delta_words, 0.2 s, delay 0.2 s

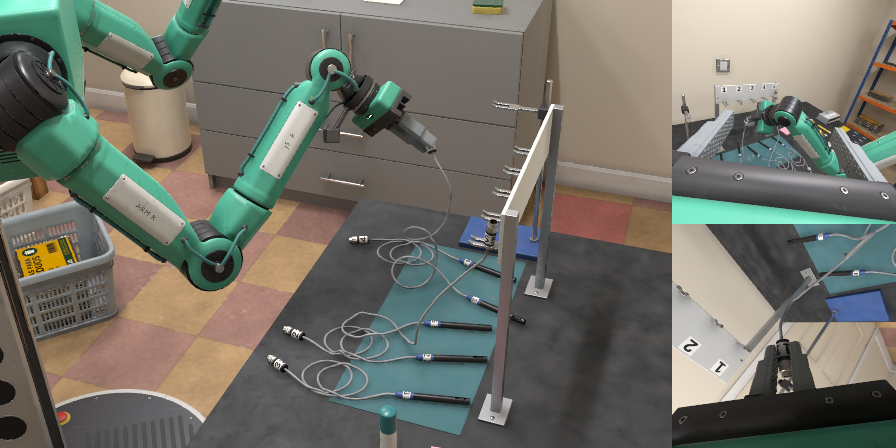R 124 753 1366, 78 61 -14, -41 67 62, 15. L -129 522 1637, 46 7 -88, -89 -2 -46, 110. Camera 1052, -2 56 83, 100 4 0

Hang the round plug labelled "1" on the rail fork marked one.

R right 43 up 38 near 6 tipaway 23 cw 19 tipright 5 close 15 L right 0 tipaway 0
